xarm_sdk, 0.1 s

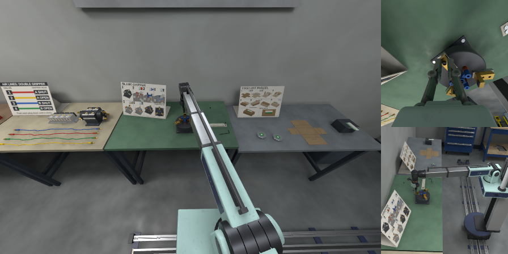R 887 203 109, 0 0 -100, -59 -81 0, 13. Base. Head -1 47. Camera 35 169 821, 68 -1 -73, -2 -100 0
arm.set_servo_cartesian([886.9, 202.9, 109.5, 179.9, 0.1, -36.4])
arm.set_gripper_position(114)
base.move(0.0, 0.0, 0.0)
head.move(-0.9, 46.8)

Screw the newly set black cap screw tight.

arm.set_servo_cartesian([886.8, 202.9, 109.8, 180.0, 0.1, -36.4])
arm.set_gripper_position(0)
base.move(0.0, -0.1, 0.0)
head.move(-0.8, 46.8)
